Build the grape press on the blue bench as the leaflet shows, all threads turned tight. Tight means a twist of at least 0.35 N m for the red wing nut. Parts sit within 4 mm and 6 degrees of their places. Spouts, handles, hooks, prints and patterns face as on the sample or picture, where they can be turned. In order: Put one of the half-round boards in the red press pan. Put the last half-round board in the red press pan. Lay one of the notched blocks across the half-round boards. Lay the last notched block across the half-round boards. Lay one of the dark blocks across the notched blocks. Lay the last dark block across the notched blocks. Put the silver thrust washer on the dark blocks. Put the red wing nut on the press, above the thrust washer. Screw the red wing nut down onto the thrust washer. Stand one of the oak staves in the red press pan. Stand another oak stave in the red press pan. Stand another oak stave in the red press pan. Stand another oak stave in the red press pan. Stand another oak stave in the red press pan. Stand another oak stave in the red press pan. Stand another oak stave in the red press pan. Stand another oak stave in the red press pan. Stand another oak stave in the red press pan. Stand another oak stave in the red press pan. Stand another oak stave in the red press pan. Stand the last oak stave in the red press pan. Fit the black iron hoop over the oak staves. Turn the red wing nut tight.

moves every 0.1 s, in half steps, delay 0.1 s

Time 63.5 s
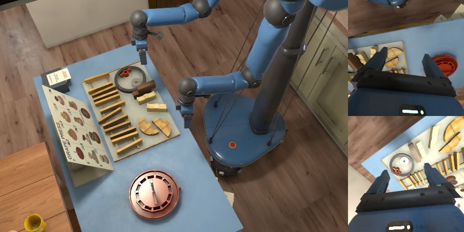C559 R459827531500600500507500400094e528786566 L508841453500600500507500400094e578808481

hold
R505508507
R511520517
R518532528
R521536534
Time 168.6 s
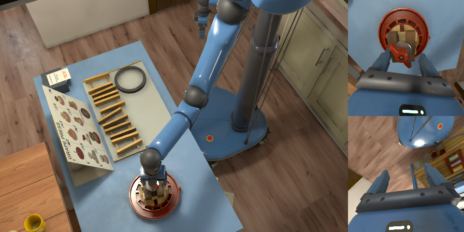C559 R535868607500600500492500400094e614798601 L474850382500600500600500495075e518795449

L554502522502514501500
L557502491502514501500
L553502468501512498500
L535502443501512498500
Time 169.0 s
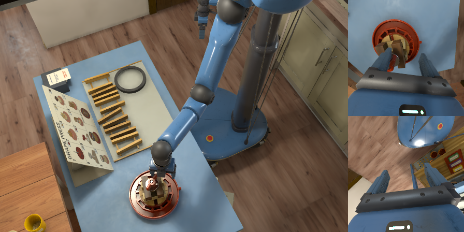C559 R535868607500600500492500400094e614798601 L484850387499600500599501485075e525802455

L513500425500512500500
L486500420498512499500
L465500429498512499500
L450498453500512500500
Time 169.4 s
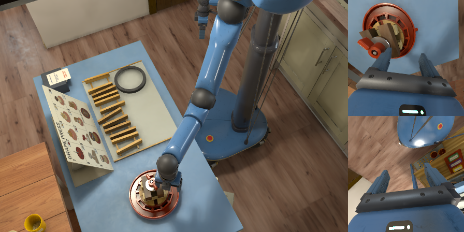C559 R535868607500600500492500400094e614798601 L487851373500600500597500476075e523794444

L442500482500512500500
L440500510499512502500
L450500531499512502500
L473500553499512502500
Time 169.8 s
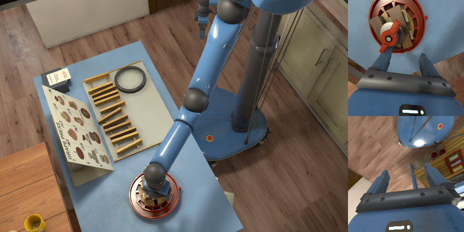C559 R535868607500600500492500400094e614798601 L476851368500600501594500467074e515783436

L497500568500512500500
L524500567500512500500
L538500558500512500500
L520502535
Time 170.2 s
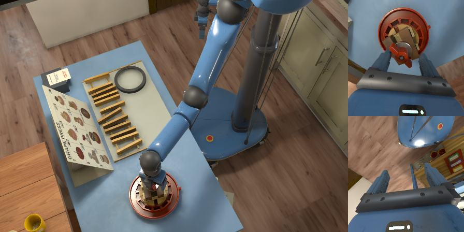C559 R535868607500600500492500400094e614798601 L474851380500600500591500458075e518795448

L494502510
hold
L494500498
hold
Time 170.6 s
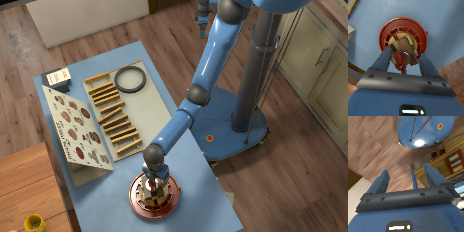C559 R535868607500600500492500400094e614798601 L475851385500600500590500455075e519798451

hold
hold
hold
L497500503
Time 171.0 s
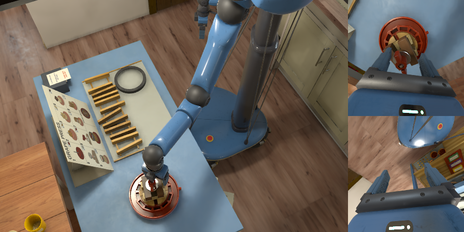C559 R535868607500600500492500400094e614798601 L475851385500600500590500456075e519798451

L494500510
L488500529
L480498551500502500460
L466496584499510502460
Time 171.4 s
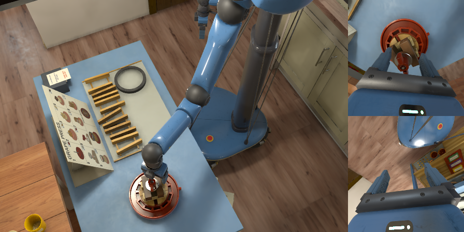C559 R535868607500600500492500400094e614798601 L474851387500600500590500456075e519799453

L451494611498522506460
L447496622495538509500
L447496622494550510500
L448496618493558512460
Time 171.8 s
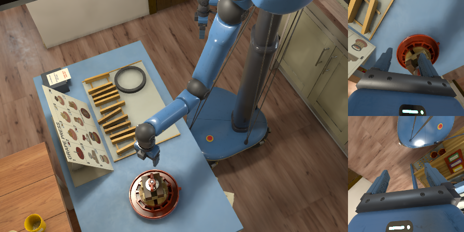C559 R535868607500600500492500400094e614798601 L464850409496600498581502441063e521807467

L448496615490562512472
L449496614487566512500
L448496615485568511500
L447496612483568511500
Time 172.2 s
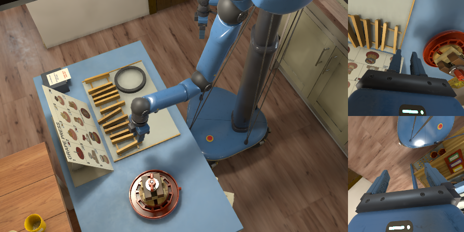C559 R535868607500600500492500400094e614798601 L453849435485599494545501411021e526812482

L449496611480568512500
L450496609477570509500
L450496607475570508500
L450496607472570508500
